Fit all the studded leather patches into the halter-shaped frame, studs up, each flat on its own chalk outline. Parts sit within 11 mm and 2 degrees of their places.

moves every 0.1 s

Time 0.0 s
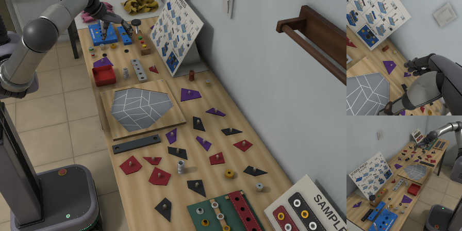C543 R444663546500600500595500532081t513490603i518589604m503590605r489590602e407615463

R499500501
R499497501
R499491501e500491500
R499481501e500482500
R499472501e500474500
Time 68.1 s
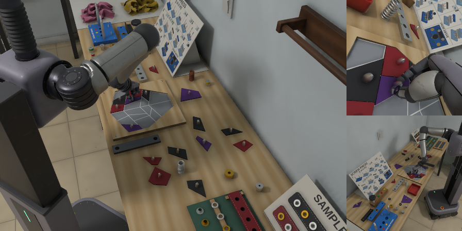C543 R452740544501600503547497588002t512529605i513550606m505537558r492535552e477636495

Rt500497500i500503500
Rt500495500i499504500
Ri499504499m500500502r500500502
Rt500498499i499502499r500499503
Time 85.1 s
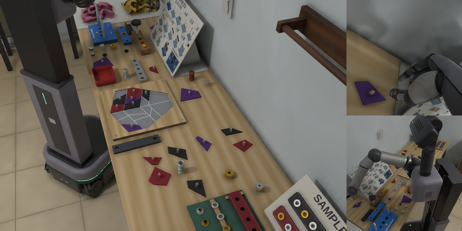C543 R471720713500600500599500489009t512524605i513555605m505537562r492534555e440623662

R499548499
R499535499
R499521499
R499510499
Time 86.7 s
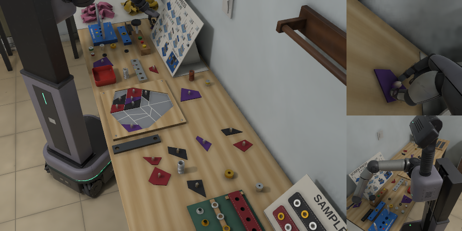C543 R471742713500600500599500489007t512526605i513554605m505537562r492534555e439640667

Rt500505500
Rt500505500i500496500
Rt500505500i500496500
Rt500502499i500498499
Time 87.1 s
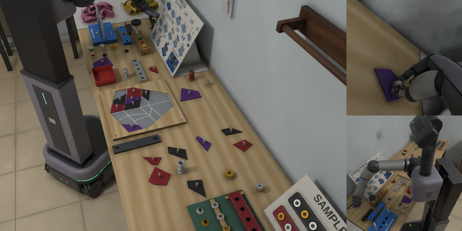C543 R471742713500600500599500489002t512530605i513551606m505537562r492534555e439640667

Rt501506498i501494498m500500498r500500498
R499500500m500500497
Rt501508497i501493498r500500497
Rt501507498m500500497
Rr500500498
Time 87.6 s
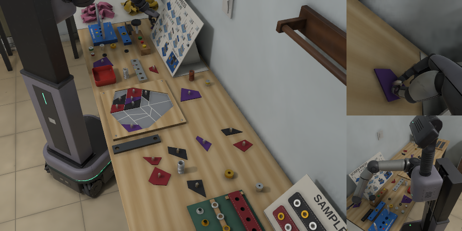C543 R471742713500600500599500489001t513530604i513550605m505537558r492534552e439640667

Rm500500497r500500498
Rt500505499i501496499
Rr500501499
hold
R499497499
R499486500
R499471500
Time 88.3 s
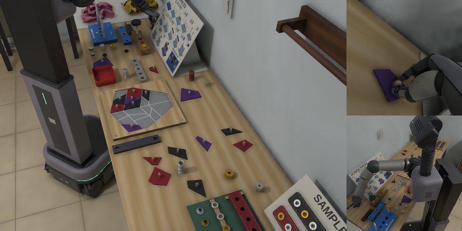C543 R471741713500600500599500489002t512530605i514551605m505537556r492535550e439639667

R499451500
R498436499i500496499m500500501
R498423499500501500500t501504499r500500501
R497417496500503500500
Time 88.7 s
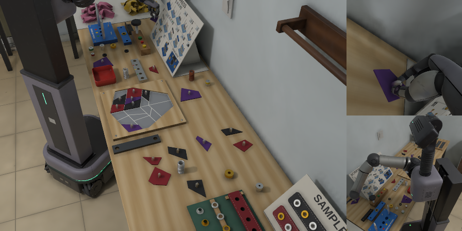C543 R471727713500600500599500489002t512530605i513551605m505537557r492535550e440626663

R494419481500510500500e496442470
R488428464500518500500
R483444444499524500500m500499501
R479459430499527500500
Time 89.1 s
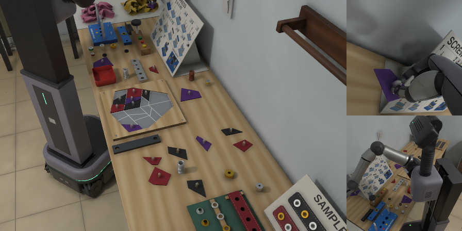C543 R469703707501600501597500478002t513530605i513551605m505537557r492535551e439608653

R478476420499528500500i500496499
R477487416500528500500e496467461
R476495415500528500500e496472463
R477498418499527500500e496477465
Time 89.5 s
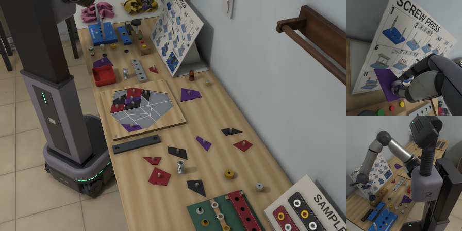C543 R462695680501600501585500448001t513530605i513551606m505536558r492535551e438596640

R479500427499524500500e497482469
R483501439499520500500e498487474
R488501460499514500500e499492483
R493500478e500496491
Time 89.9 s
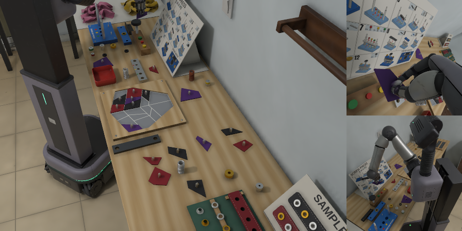C543 R457695659501600501571500430001t513530605i513551606m505536558r492535551e437591631

R496500492e500499497
Re500499499
hold
hold
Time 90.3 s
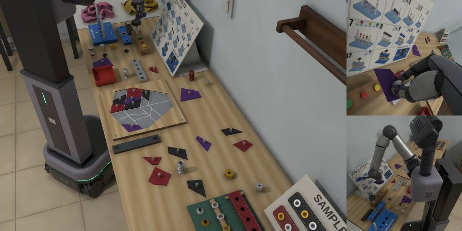C543 R456695657501600500569500428001t513530605i513551606m505536558r492535551e437591631

B499500500
B492498500
B483494500
B473490500
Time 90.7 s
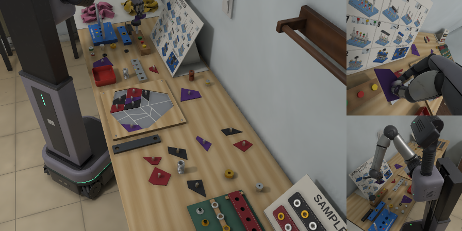C543 R455695654501600499569499428001t513530605i513551606m505536558r492535551e436591628

R498498495501500500500 B464487500
B455485499
R499499499 B449483499
B443480499
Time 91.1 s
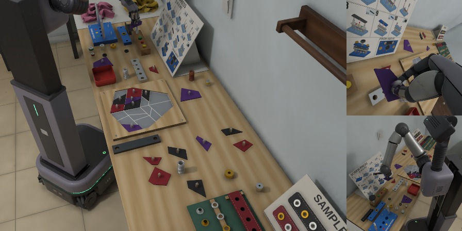C543 R451695633500600500569500427001t513530605i513551606m505536558r492535551e432591609

B439478500
B435477500
B433477499
B432477499
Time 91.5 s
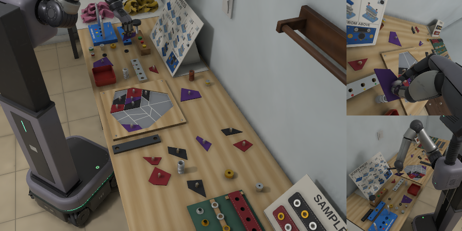C543 R445695604500600500569500427001t513530605i513551606m505536558r492535551e427591581

B433477499
B434477500
B438478500
B442480499
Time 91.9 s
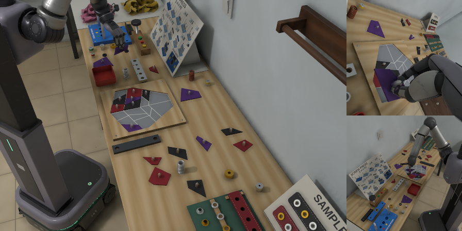C543 R439695576500600500569500427001t513530605i513551606m505536558r492535551e421591553

B448482499
B455485500
B463487500
B472490499
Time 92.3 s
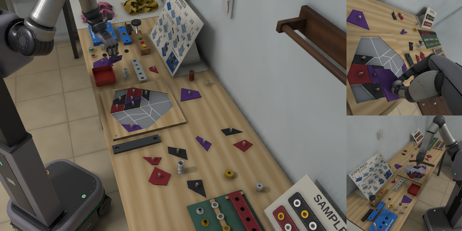C543 R435695557501600500568500427001t513530605i513551606m505536558r492535551e416591532

Rt500503499i501496499 B481493499
B490497500
hold
hold
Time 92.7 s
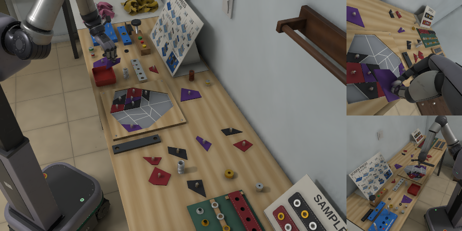C543 R434695553500600500568500427001t513530605i513551606m505536558r492535551e415591527

hold
hold
hold
hold
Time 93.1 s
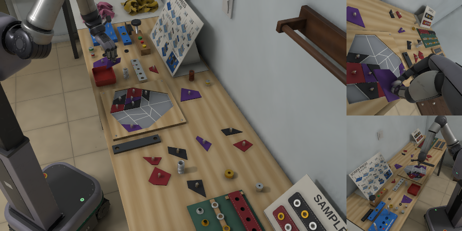C543 R435695554500600500568500427001t513530605i513551606m505536558r492535551e415591527

hold
R499501501
R501510502
R504522504
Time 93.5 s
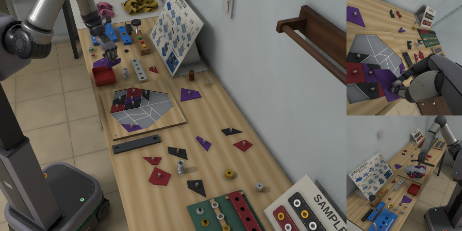C543 R435697554500600500568500427001t513530605i513551606m505536558r492535551e415591527

R505539505
R505552505
R504564504
R502571503
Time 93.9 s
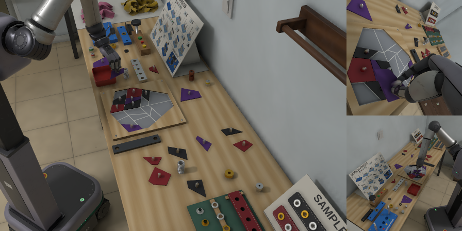C543 R437710555500600500568500427001t513530605i513551606m505536558r492535551e419600538

R501569501
R499563500
R499550500
R499538500
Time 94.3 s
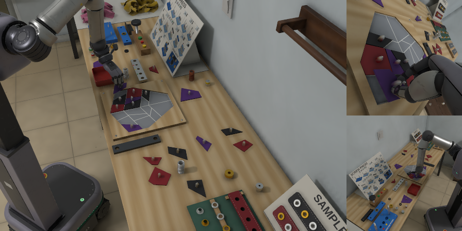C543 R437732556500600500568500427001t513530605i513551606m505536558r492535551e423616551

R499523500
hold
hold
hold
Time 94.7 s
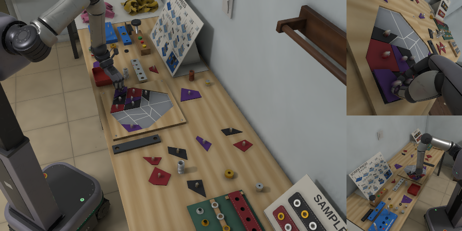C543 R437737555500600500568500427001t513530605i513551606m505536558r492535551e423621553

hold
R497501500499502500500
R496504500499505499500
R496505500499505499500
R497504500
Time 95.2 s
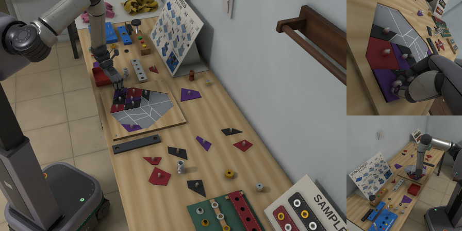C543 R437738555501600499566499424001t513530605i513551606m505536558r492535551e423623554

R498504500
R499504500
R499504500
R499504500t501503499i500497499e496503505
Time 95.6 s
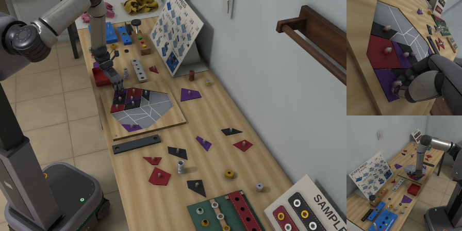C543 R436739555501600499565499424001t513530605i513551606m505536558r492535551e423624555

Rt500501500i500499500e497503504
Rt500499500i500501500
R499500500t500498500i500502500
Rt500496500i500503500
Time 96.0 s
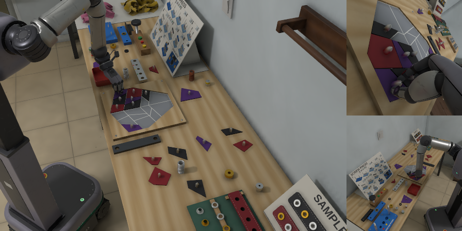C543 R436740555501600499565498424004t513528605i513552606m505536558r492535551e422625556

Rt500496500i500504500
Rt500496500i500502500m500500501r500500501
Rt500498500m500500502r500499503
Ri499500500r500499503
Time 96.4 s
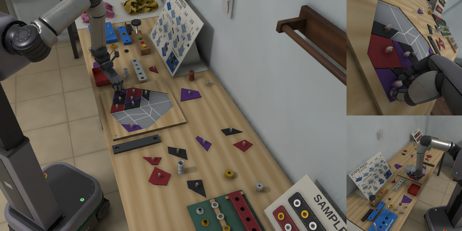C543 R436740555501600499565499424009t512524605i513555606m505536559r492534553e422625556

Rm500500502r500499503
Rm500500502
Ri500499500
hold
Rm500501501
hold
R499497500
R500486500500499500500
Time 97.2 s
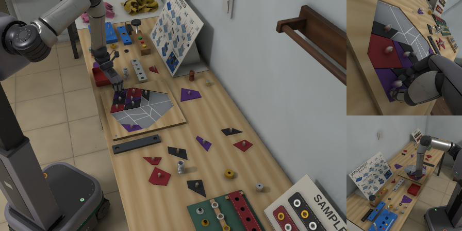C543 R436740555501600499565499424009t512524605i513554606m505537562r492534555e423625556

R503473500501497501500
R520464499501489501500
R541463499500480501500
R563473498500473500500
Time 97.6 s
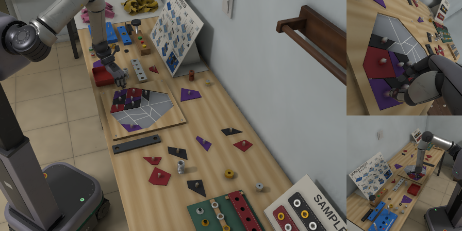C543 R441731555500600500572500430009t512524605i513554606m505537562r492534555e423616550

R577484499500468500500
R585493499500466499500
R588496499500465499500
R590498498499465499500
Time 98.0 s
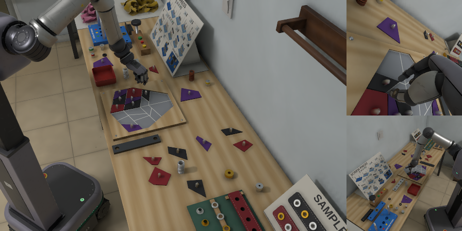C543 R466727556500600500591500459009t512524605i513554606m505537562r492534555e429614541

R590498498499465499500
R590499497499464499500
R589499498500465499500
R584504497500467499500
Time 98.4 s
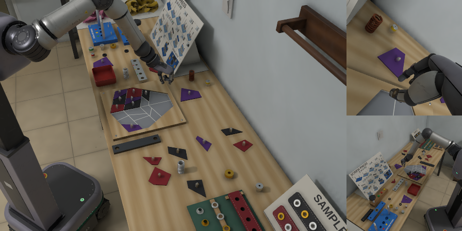C543 R494727555500600500600500495009t512524605i513554606m505537562r492534555e436620535

R575509498500470499500
R556515500500475499500
R536519502500480499500
R519516502
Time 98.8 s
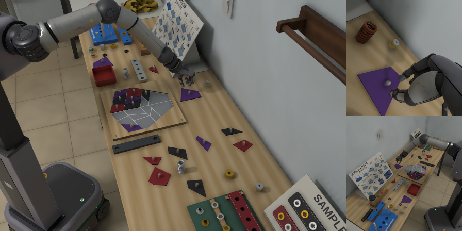C543 R514731555500600499597500524009t512524605i513554606m505537562r492534555e440635536

hold
hold
R500500501501499500500
hold
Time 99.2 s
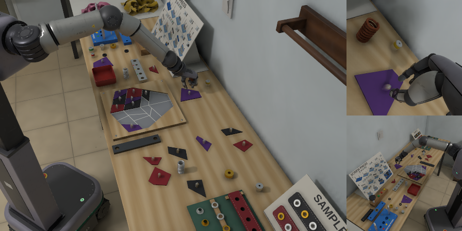C543 R517734555500600499596500529009t512524605i513554606m505537562r492534555e442639535

hold
hold
R498509500
R498518500
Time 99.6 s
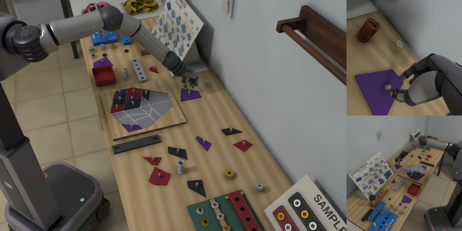C543 R517734555500600500596500529009t512524605i513554606m505537562r492534555e442639534

R498523500
R499520499
R499512500
hold
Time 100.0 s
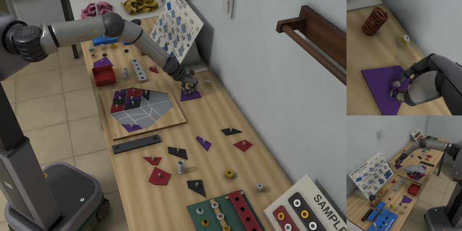C543 R517741555500600500596500529009t512524605i513554606m505537562r492534555e443645533

R499501500
Rt500506500i500495500
Ri500494500
Rt500506500i501493500
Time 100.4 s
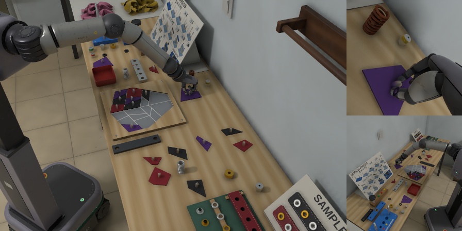C543 R517742555500600500596500529004t513528605i513551606m505537562r492534555e443646533

Rt500506500i501493500
Rt501505498i501495498
Rt501508497i501492497m500500497r500500498
hold
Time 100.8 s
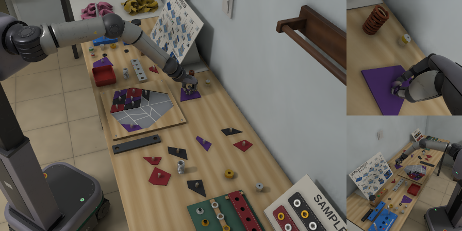C543 R517742555500600500596500529002t513529605i513549606m505537562r492534555e443646533

Rr500500497
Rm500500497
hold
Rm500500497r500500498
hold
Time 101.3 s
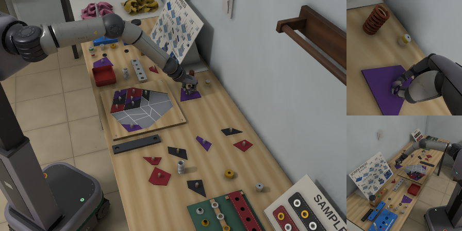C543 R517742555500600500596500529002t513529605i513549606m505537557r492534551e443646533

hold
R499487500t500506498i501494498m500500499r500501499
R497476499t500505498i501495498
R488463497
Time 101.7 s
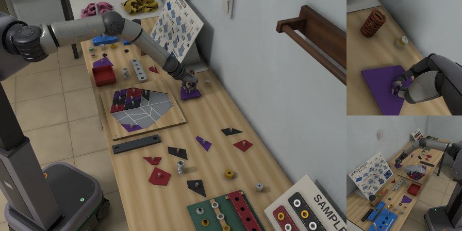C543 R517739555500600500596500529002t513529605i513549606m505537556r492534550e443644533

R474459492t501505499i501496499m500500501
R455466487499499500500r500500501
R438476486t501504499
R427487487500497500500m500499501
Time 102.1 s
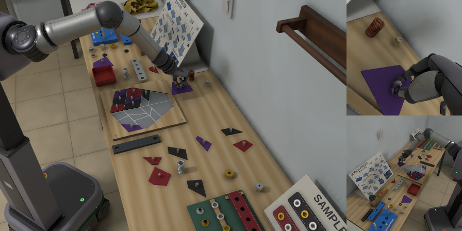C543 R504728550500600499596500529002t513529605i514550606m505537557r492535551e445627518

R424495489501496500500r500500501e499488429
R432506491m500500501e500503445
R445516492e502516462
R465523494
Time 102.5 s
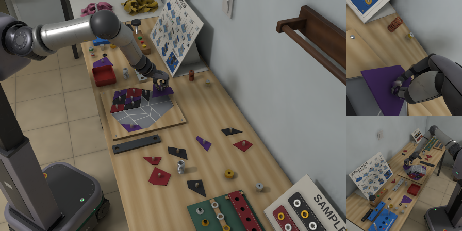C543 R484730547501600500595499532002t513529604i514549606m505537558r492535551e445626498

R482524497500499500500
R493518499
hold
hold
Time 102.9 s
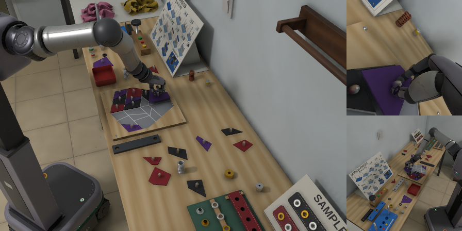C543 R481736547501600500594499533002t513529604i514549606m505537558r492535551e446631496

hold
hold
R499503500501502499500
R499507499502503497500
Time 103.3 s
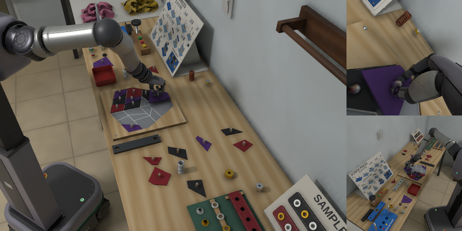C543 R481736547501600500595499532002t513529604i514549606m505537558r492535551e447632496

R499507499
R499506499
R499504500
R499504500
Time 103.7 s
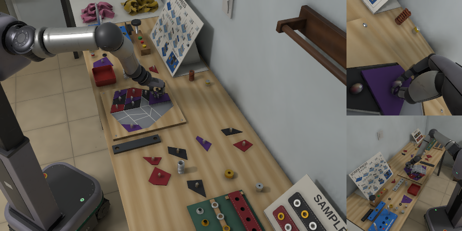C543 R481739546503600501595497530002t513529604i514549606m505537558r492535551e447635495

R499503501
R499503501
R498501503
R498500506
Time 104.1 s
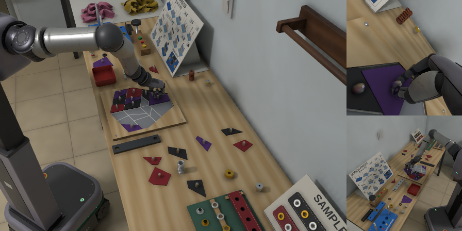C543 R481740547503600502595496530002t513529604i514549606m505537558r492535551e447636496

R498500506
R499501504t501503500i500497499
Rt500501500i500499500
Rt500499500i500501500
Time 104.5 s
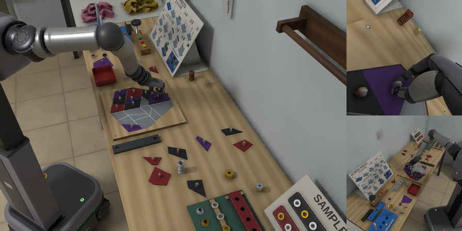C543 R481740548503600502595496530003t513528605i513549606m505537558r492535551e447636497

Rt500498500i500502500
Rt500497500i500504500
Rt500496500i499505500
Rt500498500m500500501r500500501
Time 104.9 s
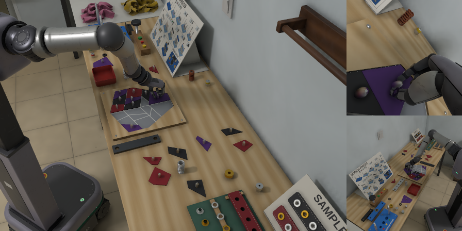C543 R481740548503600502595496530008t513525605i513554606m505537558r492535551e447636497

hold
Rm500500502r500500502
Rm500500502r500499502
Ri500499499m500500503r500499502
Rm500500502
Rr500500501
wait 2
R499486500499500501500
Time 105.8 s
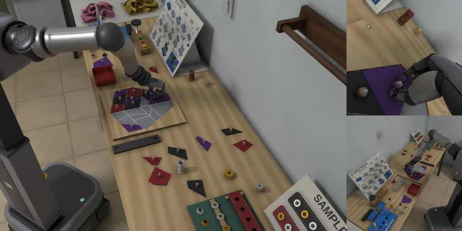C543 R481740548503600502595496530009t513524605i513554605m505537562r492534555e447636497

R497474503498497503500
R486463514498486503500e492468497
R472462527499475502500r500500501e491467500
R457471542499464500500m500500501e494477506
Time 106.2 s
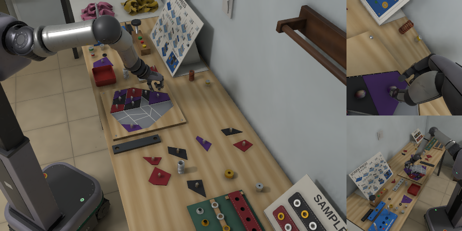C543 R479733550501600500593499537009t513524605i513554605m505537562r492534555e446628497

R447483552499458500500
R440493559499455500500
R438498561500454500500
R437499562500454500500
